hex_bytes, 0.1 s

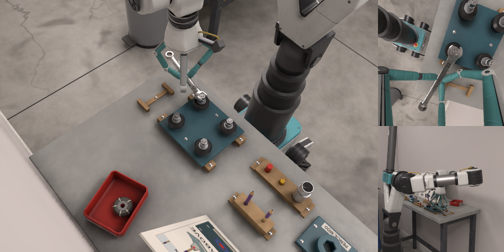R 26 676 527, 5 100 -4, -86 3 -51, 9, tips 0 -15 167, 5 6 166, -8 7 165. Camera 705, 5 86 52, 100 -6 0

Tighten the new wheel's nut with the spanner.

7F97DC7F67F9801869FFF800800800800800800800800800
